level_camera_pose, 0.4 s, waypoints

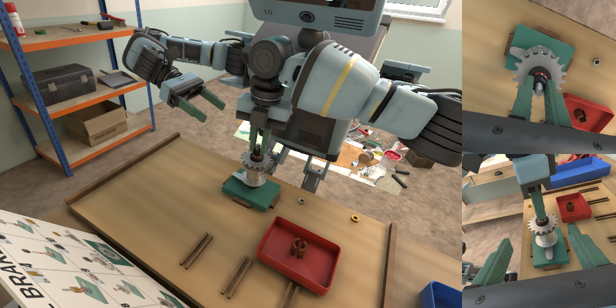R -31 276 562, 81 34 -48, -51 -1 -86, 74. L 87 329 490, 0 100 0, 92 0 -39, 16. Base. Camera 495, 4 59 81, 100 -6 0
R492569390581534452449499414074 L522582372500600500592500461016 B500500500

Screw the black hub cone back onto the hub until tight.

R492569390581534452449500414074 L522583373501600501532501405000
